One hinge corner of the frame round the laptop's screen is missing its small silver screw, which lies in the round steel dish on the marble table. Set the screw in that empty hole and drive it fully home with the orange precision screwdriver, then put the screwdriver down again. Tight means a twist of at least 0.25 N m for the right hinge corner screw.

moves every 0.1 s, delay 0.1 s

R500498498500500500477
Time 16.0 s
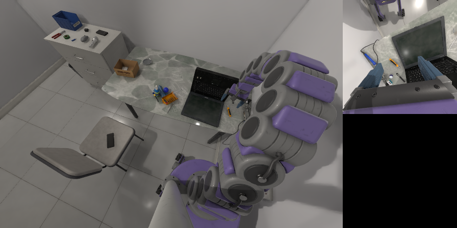C564 R594656347499600499416500554094e577552306

R495498490
R487499478500500500470
R484498473
R486498476
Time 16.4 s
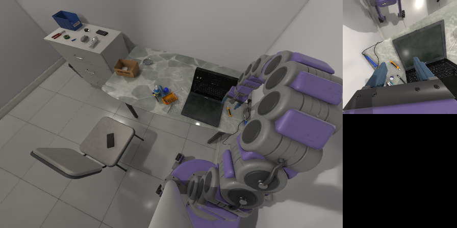C564 R590656341500600499416500554067e576550303

R492499485
R497499494
R500498499
hold
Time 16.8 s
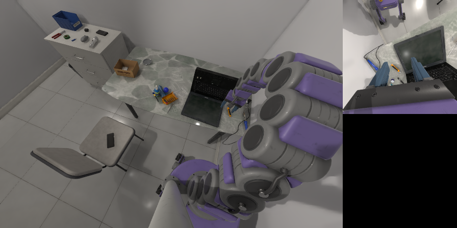C564 R587656336499600499416500554060e573547300

hold
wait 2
R500497498
hold
R501498498
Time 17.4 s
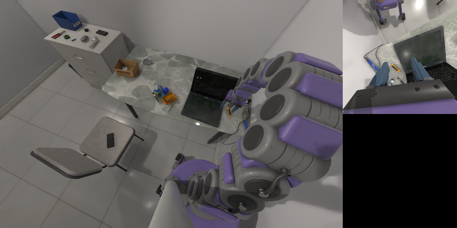C564 R587655336499600499416500554060e573547299

hold
hold
hold
B502505500
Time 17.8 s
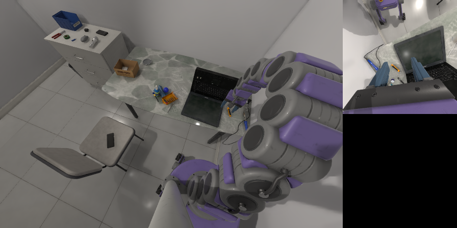C564 R588655336499600499416500554060e573547299

B504513500
B507522500
B510531500
B513539500
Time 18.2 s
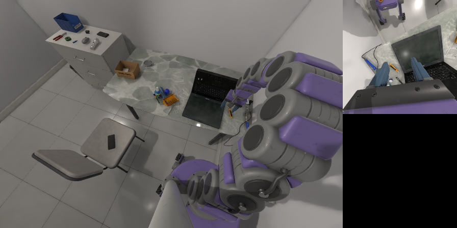C563 R586655337499600499416499554060e572547300

B515545499
B518551499
B519556500
B520560500
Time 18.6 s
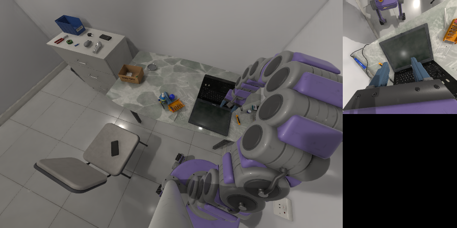C563 R586655337499600499416500554060e573547299

B521563500
B523566500
B523567499
B522566499
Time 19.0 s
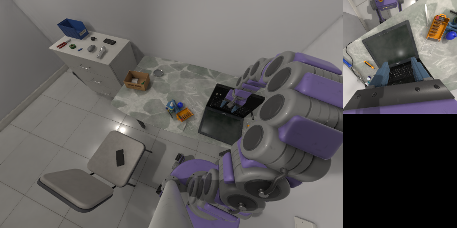C563 R587655337499600499416500554060e574547297

B521564500
B521561500
B520557500
B518552500
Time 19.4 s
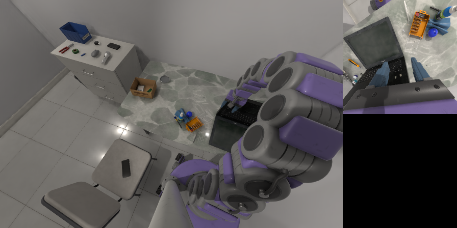C564 R588655336499600499416500554060e576547296

B515547500
B513540500
B511532500
B508524500
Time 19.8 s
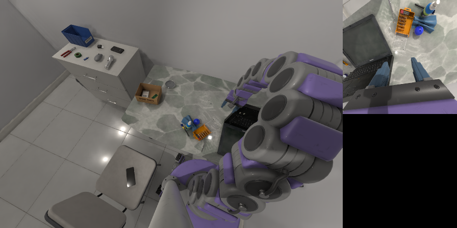C564 R589655335500600499416500554060e577547296

B505515499
hold
hold
hold
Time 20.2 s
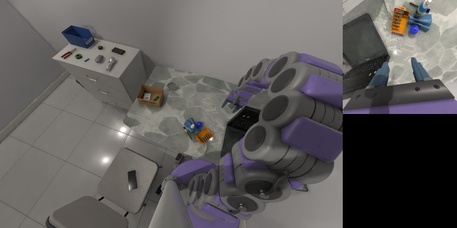C564 R589655335499600499416500554060e576547297

hold
hold
hold
hold
